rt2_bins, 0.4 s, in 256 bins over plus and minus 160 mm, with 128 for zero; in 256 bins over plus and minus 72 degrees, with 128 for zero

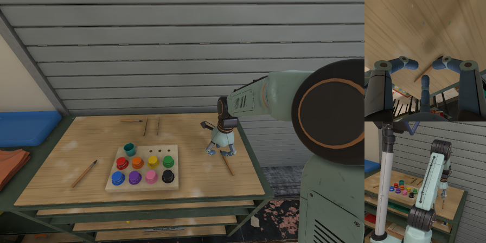R 449 27 64, 0 0 -100, 35 -94 0, 32, tips 0 -24 133, 21 12 133, -21 12 133. Base. Camera 62 206 622, 73 -3 -69, -5 -100 0

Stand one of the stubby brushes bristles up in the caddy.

0 126 102 113 128 128 111 197 128 128 128 128 128 128 128 128 128 128 128 128
